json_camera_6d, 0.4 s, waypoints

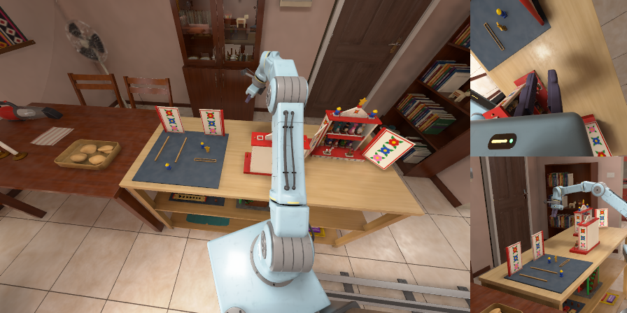R 73 -304 820, -39 50 77, 42 -65 64, 19. Base. Head -19 49. Camera 710, 0 -65 -76
{"arm": {"position": [0.073, -0.304, 0.820], "rotation": [-0.819, -0.572, -0.046, 0.417, -0.648, 0.637], "gripper": 0.019}, "base": [0.000, 0.000, 0.000], "head": [-0.331, 0.857]}

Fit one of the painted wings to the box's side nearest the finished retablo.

{"arm": {"position": [-0.079, -0.315, 0.870], "rotation": [-0.833, -0.535, -0.144, 0.347, -0.707, 0.616], "gripper": 0.019}, "base": [0.000, 0.000, 0.000], "head": [-0.330, 0.857]}
